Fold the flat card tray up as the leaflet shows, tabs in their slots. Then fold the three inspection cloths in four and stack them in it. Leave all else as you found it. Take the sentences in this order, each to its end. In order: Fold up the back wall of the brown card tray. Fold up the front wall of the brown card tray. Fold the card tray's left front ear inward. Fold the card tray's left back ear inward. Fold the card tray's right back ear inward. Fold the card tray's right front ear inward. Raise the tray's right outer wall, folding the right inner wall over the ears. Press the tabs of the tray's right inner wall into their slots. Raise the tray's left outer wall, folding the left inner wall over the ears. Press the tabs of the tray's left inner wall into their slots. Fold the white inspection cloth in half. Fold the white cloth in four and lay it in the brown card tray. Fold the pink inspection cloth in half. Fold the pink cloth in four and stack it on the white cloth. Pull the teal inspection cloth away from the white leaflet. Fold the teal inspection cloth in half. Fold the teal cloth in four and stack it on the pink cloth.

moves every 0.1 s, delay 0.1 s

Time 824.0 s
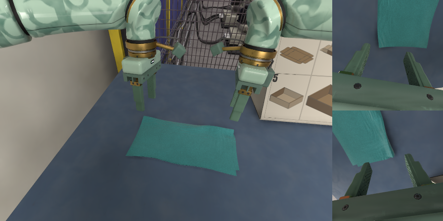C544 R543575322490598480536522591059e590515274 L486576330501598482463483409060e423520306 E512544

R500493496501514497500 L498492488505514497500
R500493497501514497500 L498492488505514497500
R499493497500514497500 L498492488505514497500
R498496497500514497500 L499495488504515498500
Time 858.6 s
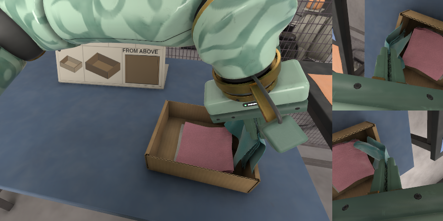C544 R546558313539588472586454478003e567497272 L540559292547588506414545522003e446519308 E512544

hold
hold
hold
hold
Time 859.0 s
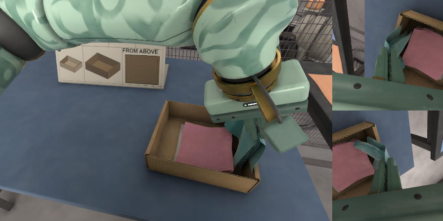C544 R546558313539588472586455478003e567497272 L540559292547588506414545522003e446519308 E512544

hold
R500500499
R500503499 L500502499
R500506499 L500506499
R500507500 L500507500
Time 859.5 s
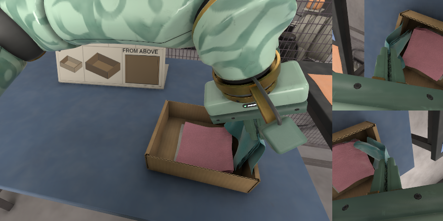C544 R546559313539588472586455478003e568498272 L540560292547588506414545522003e446520308 E512544

R498507500 L498507500
R488506502 L488506502
R478506505 L478506505
R472506507 L472507507
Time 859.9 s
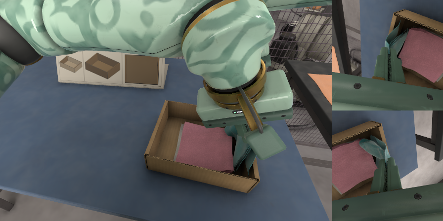C544 R542563314539588472586455478003e566500274 L537563292547588506414545522003e443522309 E512544

R472508507 L472509507
R473511506 L472512506
R473514506 L472515506
R473517506 L474518506
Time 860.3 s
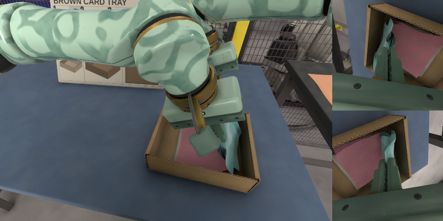C544 R530567317539588472586454478003e555505277 L525568296548588506414545522003e430525309 E512544

R475518506e478522506 L476521505
R479519505501499501500e485523507 L479521505500500501500
R482519504501499502500e489519505 L482520504500500502500e483514497
R486518503501500502500 L486519503501500503500
